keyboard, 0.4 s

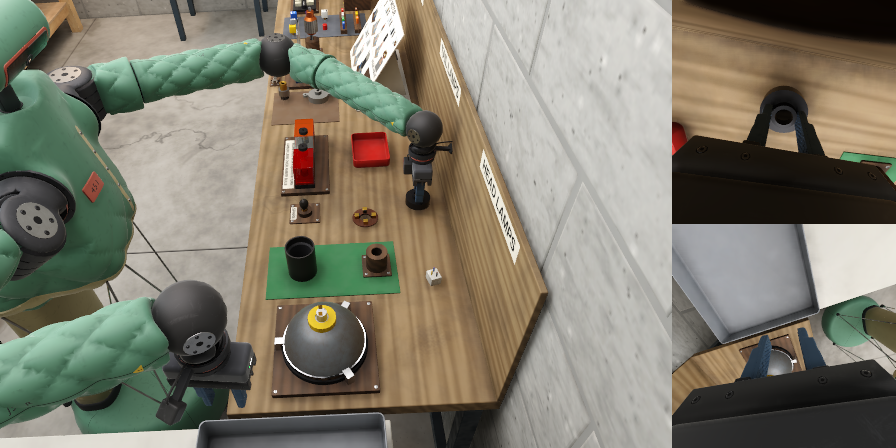R -196 710 341, 0 100 0, -100 0 8, 38. L 182 940 1024, 0 100 0, -4 0 -100, 32. Base. Camera 1782, -3 72 70, 100 4 0

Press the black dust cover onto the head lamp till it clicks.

L> a3 r84 s5 x9
